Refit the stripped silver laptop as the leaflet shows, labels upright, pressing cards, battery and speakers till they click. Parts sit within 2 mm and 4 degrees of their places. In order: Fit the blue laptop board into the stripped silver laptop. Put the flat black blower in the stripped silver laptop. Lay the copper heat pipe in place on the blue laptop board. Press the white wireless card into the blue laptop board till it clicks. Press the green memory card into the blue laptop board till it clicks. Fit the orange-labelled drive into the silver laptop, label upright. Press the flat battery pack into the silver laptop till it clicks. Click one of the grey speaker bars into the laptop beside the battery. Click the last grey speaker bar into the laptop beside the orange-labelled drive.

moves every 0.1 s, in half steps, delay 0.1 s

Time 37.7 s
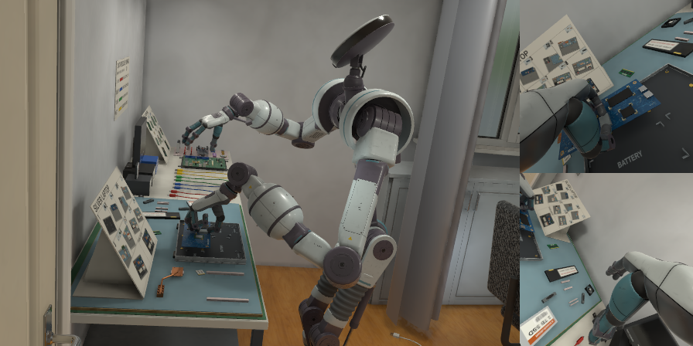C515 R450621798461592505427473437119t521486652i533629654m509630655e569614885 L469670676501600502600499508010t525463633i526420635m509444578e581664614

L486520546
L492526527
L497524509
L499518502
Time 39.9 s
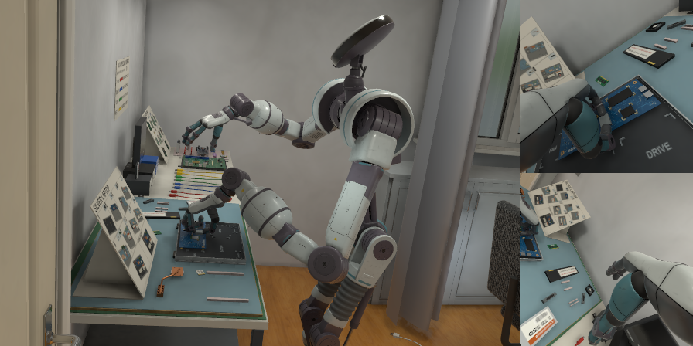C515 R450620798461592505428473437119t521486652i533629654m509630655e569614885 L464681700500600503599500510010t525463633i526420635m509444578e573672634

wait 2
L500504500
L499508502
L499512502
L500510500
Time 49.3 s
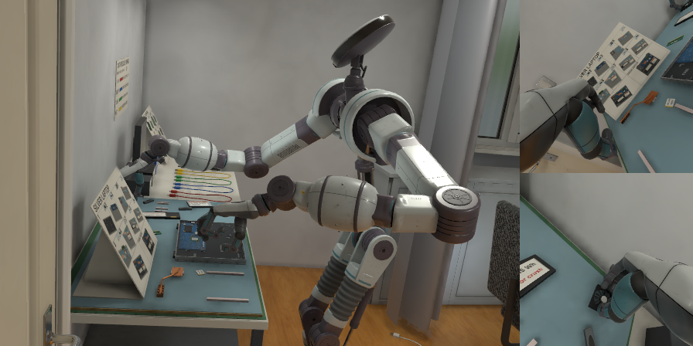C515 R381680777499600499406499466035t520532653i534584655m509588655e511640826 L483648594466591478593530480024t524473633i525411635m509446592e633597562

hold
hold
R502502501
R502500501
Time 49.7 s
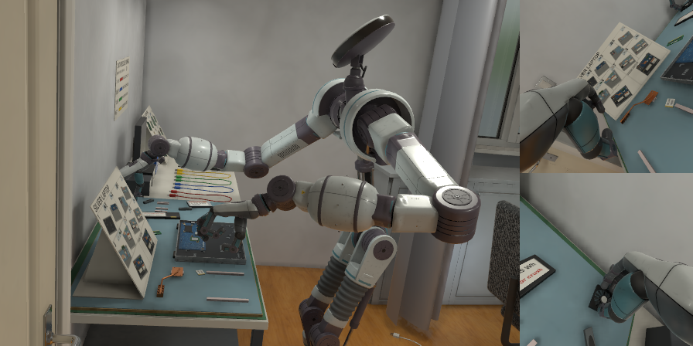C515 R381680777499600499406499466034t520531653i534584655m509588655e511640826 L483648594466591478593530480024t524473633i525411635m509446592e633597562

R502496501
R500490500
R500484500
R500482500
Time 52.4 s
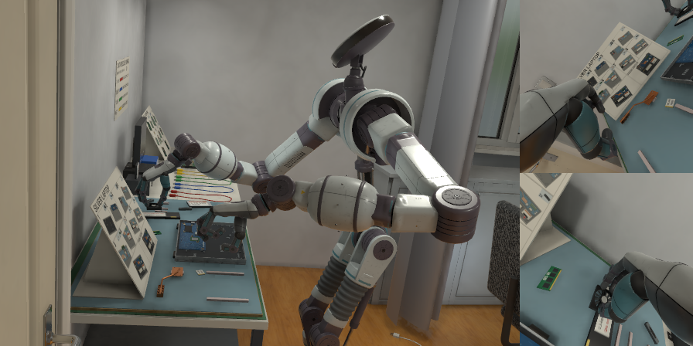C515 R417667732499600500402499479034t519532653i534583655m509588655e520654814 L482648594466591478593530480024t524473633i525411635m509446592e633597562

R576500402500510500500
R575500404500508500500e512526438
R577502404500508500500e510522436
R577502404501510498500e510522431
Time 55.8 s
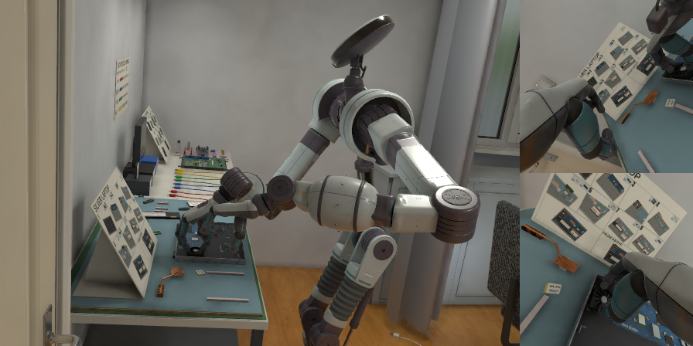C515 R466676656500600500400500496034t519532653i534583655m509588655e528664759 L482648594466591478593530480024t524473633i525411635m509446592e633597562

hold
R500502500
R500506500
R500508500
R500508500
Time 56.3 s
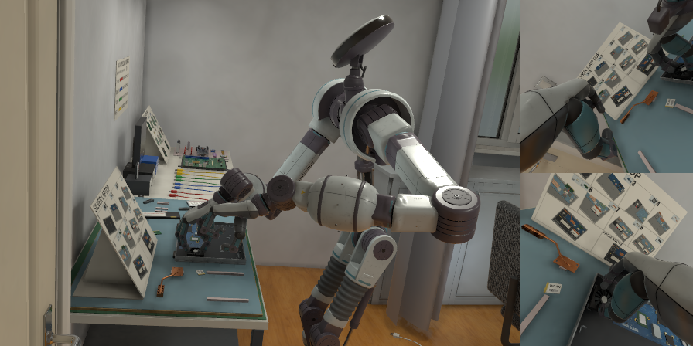C515 R466676656500600500400500496034t519532653i534583655m509588655e528664759 L482648594466591478593530480024t524473633i525411635m509446592e633597562

hold
hold
hold
hold
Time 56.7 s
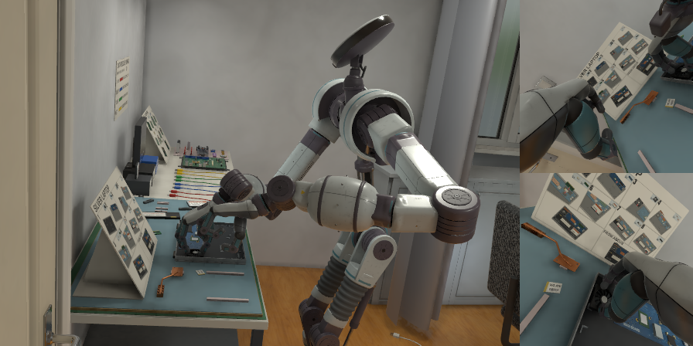C515 R465677656500600500400500496034t519532653i534584655m509588655e528664759 L482648594466592478593530480024t524473633i525411635m509446592e633597562

hold
hold
R500502500
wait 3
R500500500
hold
R500498500t504517496i499493498m500491497
Rt503504499i499502500m500498499
Rt502494500i500507500m500502500
Rt502492500i500508500m500503500
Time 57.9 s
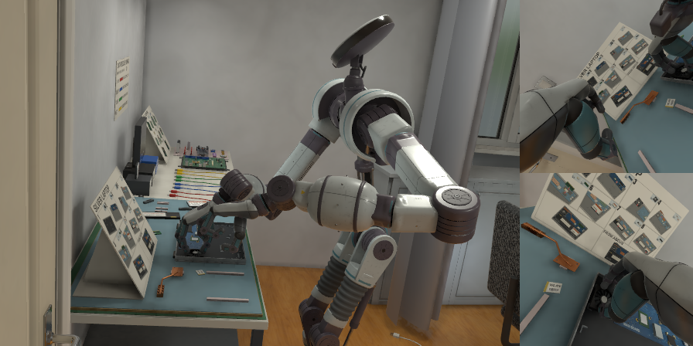C515 R465677656500600500400500496035t520532653i533584655m509589655e528664759 L482648594466591478593530480024t524473633i525411635m509446592e633597562

Rt501492500m500503500
Rt501496500i500502500 L500500500
Rt500499500
hold
R500496500
R500490500t500501500
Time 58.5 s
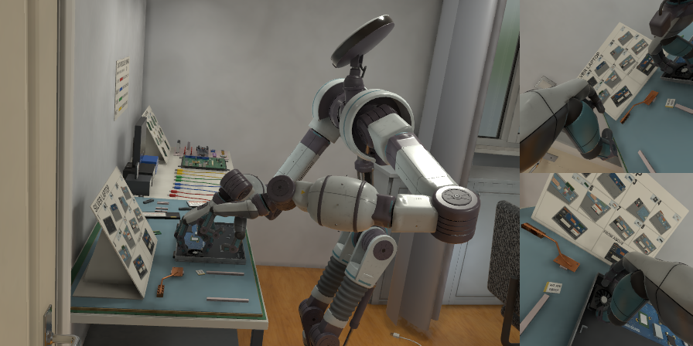C515 R465677656500600500400500496047t521524653i534591655m509592655e528664759 L482648594466591478593530480024t524473633i525411635m509446592e633597562

R500482500
R501476503
R500464513e487492508
R499454525
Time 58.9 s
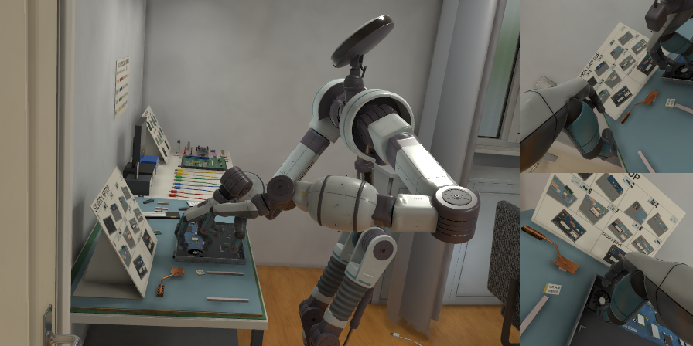C515 R466674656500600499400500496047t521525653i534591655m509592655e527664759 L482648594466591478593530480024t524473633i525411635m509446592e633597562

R498458535500498500500
R499470538
R499482532
R497488520
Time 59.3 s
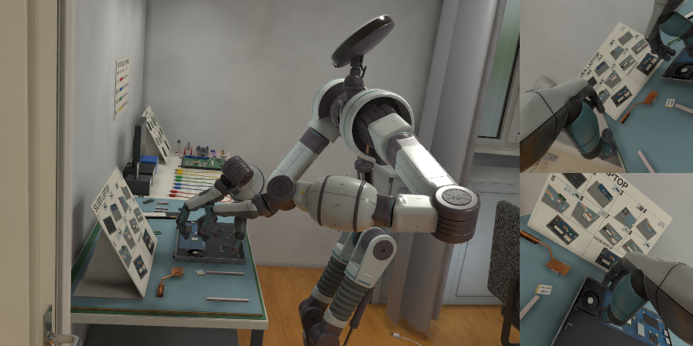C515 R465666662500600499400500495047t521525653i534591655m509592655e525663762 L482648594466592478593530480024t524473633i525411635m509446592e633597562

R499496508
hold
R500500500
hold
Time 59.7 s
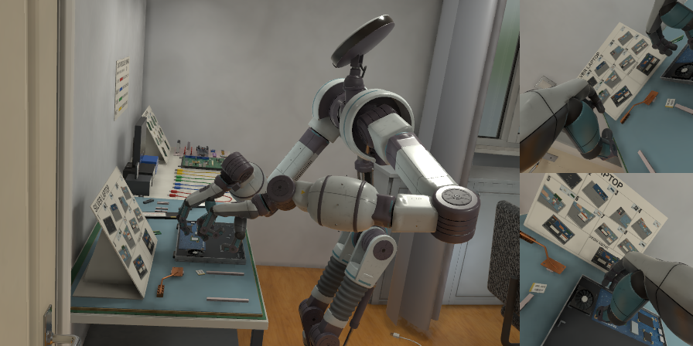C515 R465665665500600499400500495047t521525653i534591655m509592655e525663764 L482648594466592478593530480024t524473633i525411635m509446592e633597562

hold
R499498510499500502500 L494506504500498500500t500503500i500497500
R496494522499500504500 L486512510502498501500
R492488540496498505500 L473520516504496499500e464494489
R488482551495498509500 L465526521506494500500e454504492
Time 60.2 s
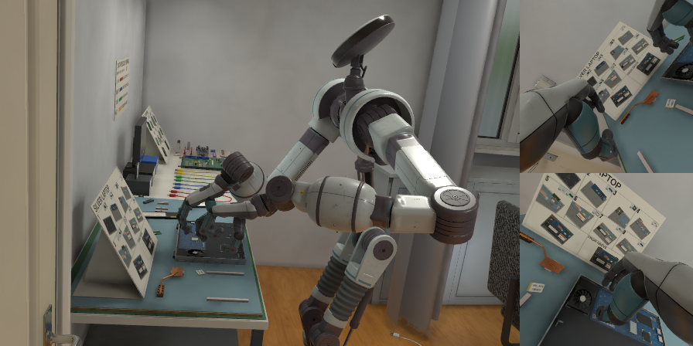C515 R465664667499600499400499495047t521525653i534591655m509592655e525663766 L481649595466592479593530481027t524475633i525409635m509446592e631598562

R485482560494498511500 L462532523507490498500e453544507
R485480565493496513500 L461536526510488497500e460596528
R488482568493494514500e506504585 L459540526511488493500e455610537
R488478574492494516500e509502594 L456540527513488492500e447606541
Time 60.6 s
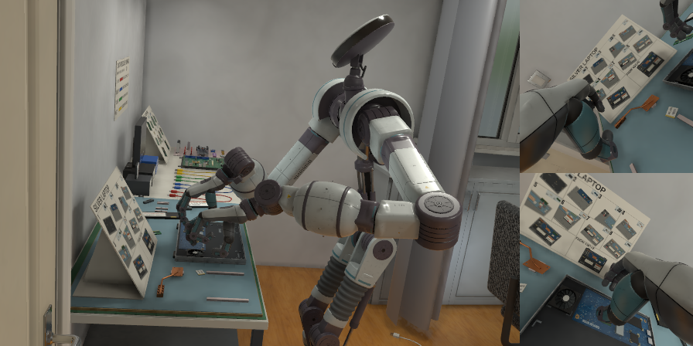C515 R462661678492600495401491493047t521525653i534591655m509592655e526664778 L474655599469593481595530488028t524475633i525408635m509446592e623606563

R483474589491494520500e517498612 L449546529516484485500e429600545
R477474605491492524500e527494631 L446552532521484478500e415590546
R477474613492490527500e533486644 L447550530520486475500e412568539
R475476616495490526500e538476648 L457544525517488476500
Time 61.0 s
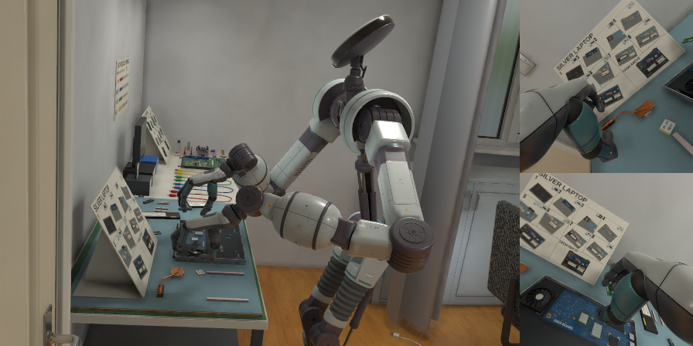C515 R458656694478597489403477489047t521525653i534591655m509592655e529664800 L465664605480597490598520501028t524475633i525408635m509446592e609626572

R477478617496490522500e541466646 L467538520511490481500
R475476618499490521500e539454646 L476528515509494486500
R476480621505490517500e537442641 L483522511505496491500
R473482622508490513500e534432636 L490512505502498494500
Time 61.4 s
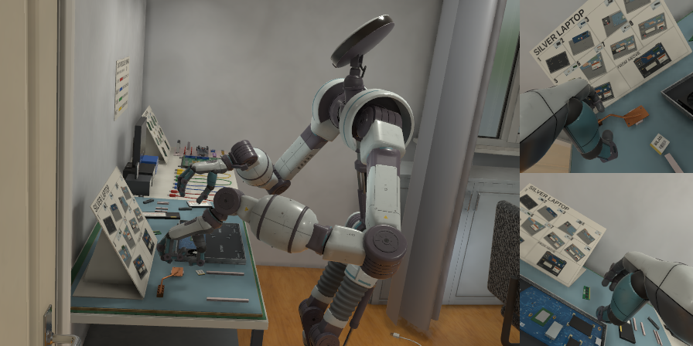C515 R453650717464592484409461483047t521525653i534591655m509592655e536658829 L458672610494600499599506508028t524475633i525408635m509446592e596634577

R471482621511492510500e531420628 L493504502
R471488623513492507500e529412621
R469488621514492503500e525404613
R471490617515494499500e524402600
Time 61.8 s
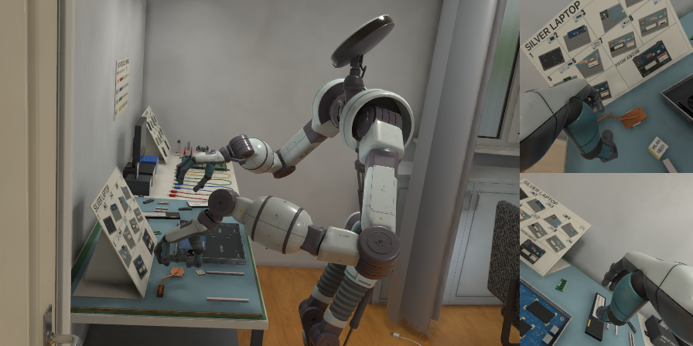C515 R447647742457590489414456475047t521525653i534591655m509592655e543643855 L456674611497600500600503509028t524475633i525408635m509446592e593635579

R472492607514496497500e521406584
R477494594512496496500
R481498578510498497500
R485496559507498498500
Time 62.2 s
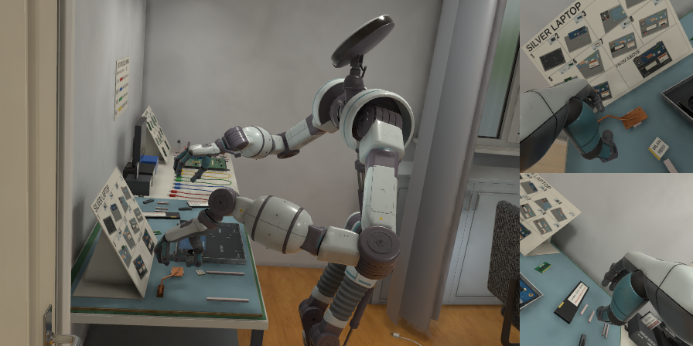C515 R442645764459591496415460467047t521525653i534591655m509592655e547624873 L457674611497600500599503509028t524475633i525408635m509446592e593635578

R490498539
R494500523503500499500
hold
L500500500
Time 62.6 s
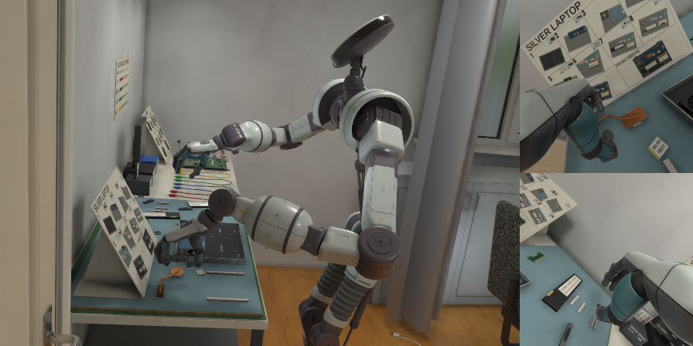C515 R440645773460591498415462465047t521525653i534591655m509592655e550616878 L457674611497600500599503509028t524475633i525408635m509446592e593635578

R500500500
hold
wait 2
L499506508
L498514518
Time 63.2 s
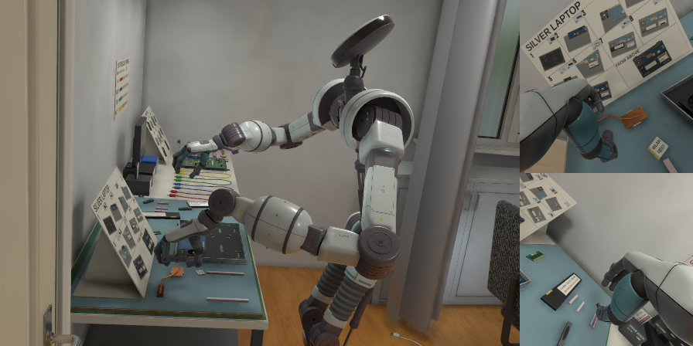C515 R440645774460591499414462465047t521525653i534591655m509592655e550616878 L457674611497600500599503509028t524475633i525408635m509446592e593635578

L497526533
L498536542
L498542540
L499542527
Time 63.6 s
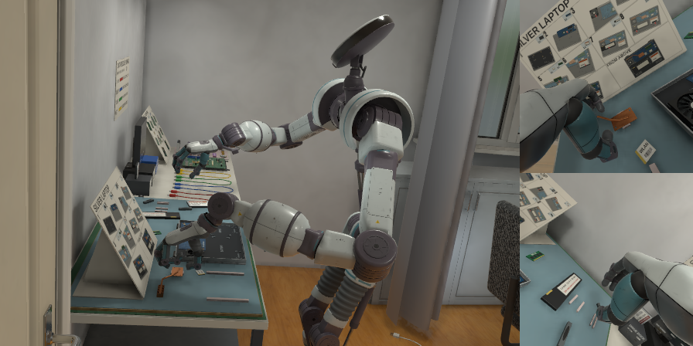C515 R440645774460591499414462465047t521525653i534591655m509592655e550616878 L456680618497600500600503509028t524475633i525408635m509446592e592639582

L498534512
L500528506
L500518500
L500512500
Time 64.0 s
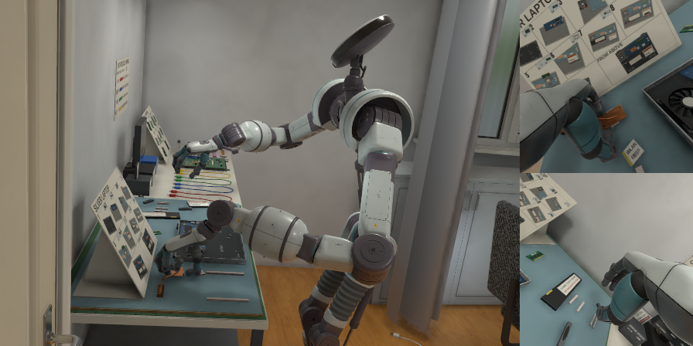C515 R440645774460591499414462465047t521525653i534591655m509592655e550616878 L456686620497600500600503509028t524475633i525408635m509446592e592643585

L500506500
R500500500
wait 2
L500500500t500500501i499500500
L500494500
hold
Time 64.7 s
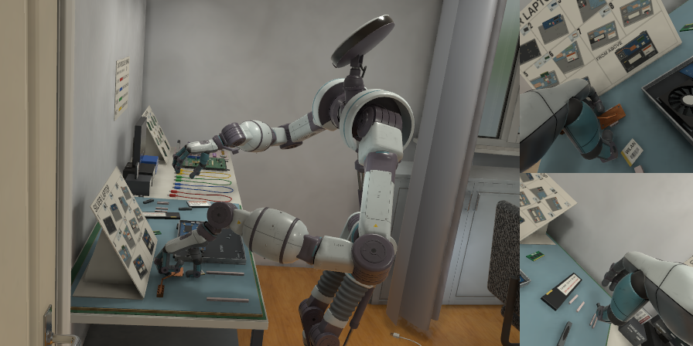C515 R440645774460591499414462465047t521525653i534591655m509592655e550616878 L456687620496600500599504509028t524475633i525409635m509446592e593643585

hold
hold
Lt500496499i500503500
Lt500494499i500505500
Lt500495500
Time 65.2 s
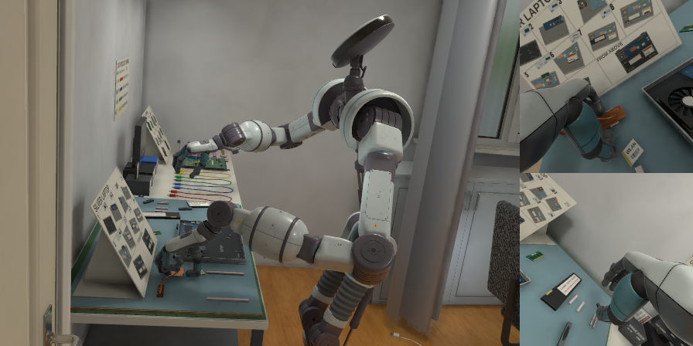C515 R440645774460591499414462465047t521525653i534591655m509592655e550616878 L456686620497600500599503509027t524475634i525409635m509446592e592643585

Lt500497500i500505500
Li500505500
Lt500498500i500505500
Lt500498500i500501500
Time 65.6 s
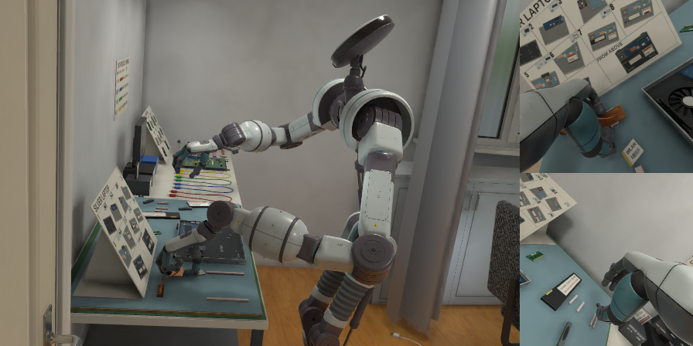C515 R440645774460591499414462465047t521525653i534591655m509592655e550616878 L456686620497600500599503509018t524469633i525416635m509446592e592643585

Lt500497500i500499500
Lt500497500
Lt500501500i500501500
Lt500499499i500504499m500500499
L500500500m500500497
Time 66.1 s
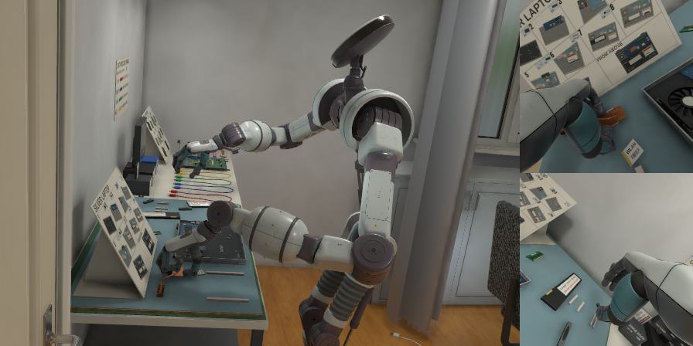C515 R440645774460591499414462465047t521525653i534591655m509592655e550616878 L456686620497600500599503509015t524467633i526417635m509446592e592643585

Lt500498499i500504499
Lt500498499m500500497
Lt500498500
Lt500497500
Li501504499
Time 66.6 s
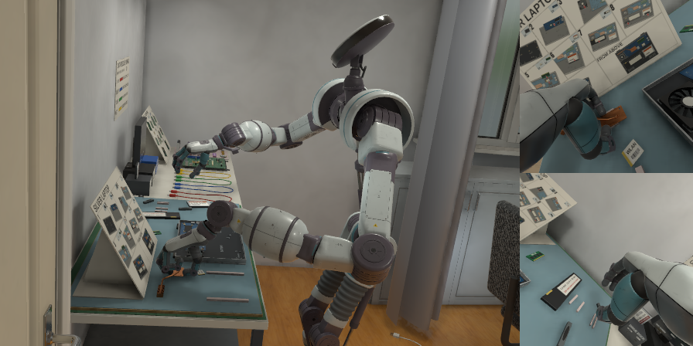C515 R440645774460591499414462465047t521525653i534591655m509592655e550616878 L456686620497600500599503509013t524466633i526419635m509445588e592643585

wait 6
L500500500
L500498500
L500494500
L500490500
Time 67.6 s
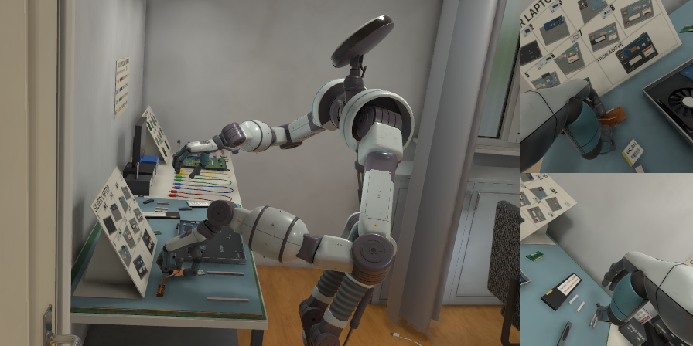C515 R440645774460591499414462465047t521525653i534591655m509592655e550616878 L456685620497600500599503510013t524466633i526419635m509445588e592643585

L500482500
L499476502
L500460506
L502448518
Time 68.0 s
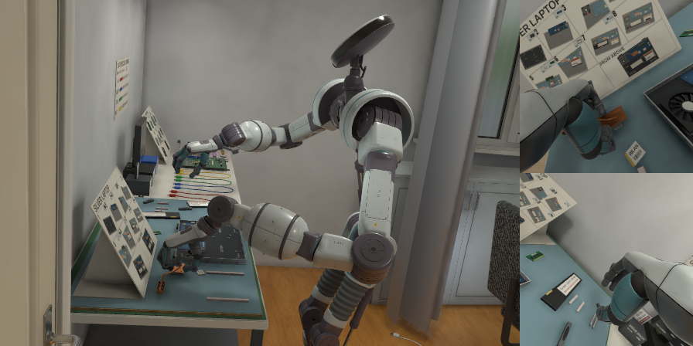C515 R440645774460591499414462465047t521525653i534591655m509592655e550616878 L456682620497600500599504509013t524466633i526419635m509445588e592642584

L505446546
L508458579499498497500
L509478605498498495500
L509492616498498495500
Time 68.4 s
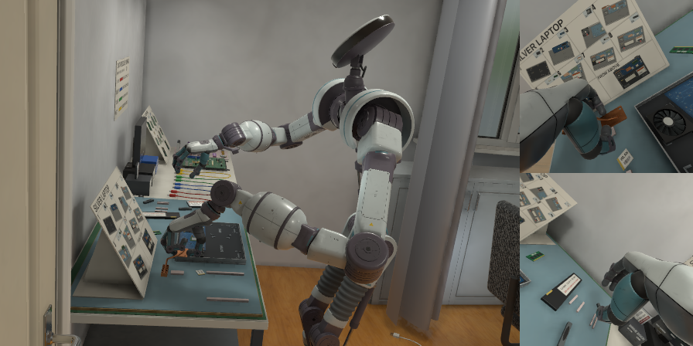C515 R440645773460591499414462465047t521525653i534591655m509592655e550616878 L457672631497600499599503510013t524466633i526419635m509445588e588642585

L510500620498498495500
L512500621498500495500
L511500619496500494500
L512500615e448532562
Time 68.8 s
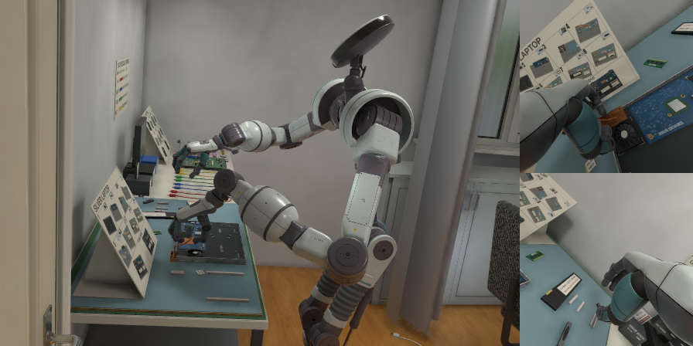C515 R440645774460591499414462465047t521525653i534591655m509592655e550616878 L459672655500600498599500511013t524466633i526419635m509445588e579651596

L510500608497498497500e453530560
L510502597
L508510579499500497500
L506518561499500497500
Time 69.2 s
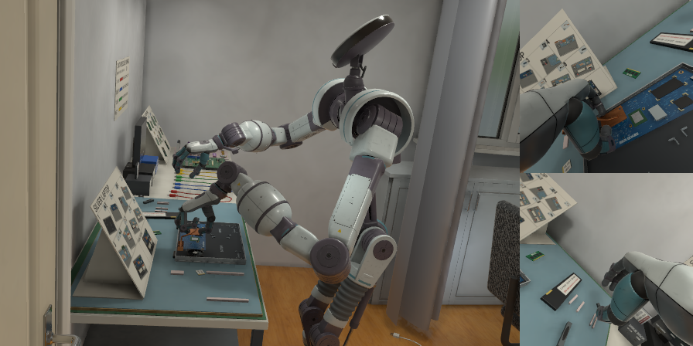C515 R439645774460592499414462465047t521525653i534591655m509592655e550616878 L462672676502600496599498512013t524466633i526419635m509445588e570657609

L504524537
L503530520
L502526505
L502518501
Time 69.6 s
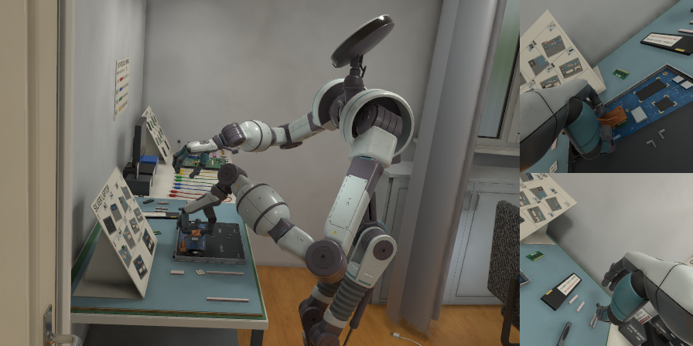C515 R440645774460591499414462465047t521525653i534591655m509592655e550616878 L462677683503600496599497512013t524466633i526419635m509445588e568661615

L500508500t502497499
hold
hold
hold
